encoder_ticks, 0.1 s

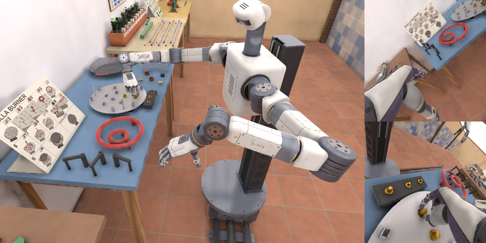R joints 70 40 -61 49 105 -98 -98, 607 -328 47, 0 0 -100, -27 96 0, 0, tips 4 37 124, 26 57 124, 7 45 69, -10 42 62, -21 41 56. L joints 76 100 -60 121 99 -66 3, 421 410 222, 0 0 -100, -94 34 0, 96, tips 15 12 123, 21 -106 124, 4 -106 125, -13 -107 122, -28 -104 102. Torso joints 621. Base. Camera 489 931 819, -11 -77 -63, -99 14 -1
2847,2503,1359,2603,3237,929,932,0,4,37,124,26,57,124,7,45,69,-10,42,62,-21,41,56,2918,3182,1368,3423,3171,1295,2086,96,15,12,123,21,-106,124,4,-106,125,-13,-107,122,-28,-104,102,621,0,0,2048

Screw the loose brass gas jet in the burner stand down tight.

2847,2503,1359,2603,3237,929,932,5,7,33,124,22,63,125,6,45,69,-10,42,62,-21,41,56,2918,3182,1368,3423,3171,1295,2087,96,15,12,123,21,-106,124,4,-106,125,-13,-107,122,-28,-104,102,621,0,0,2048
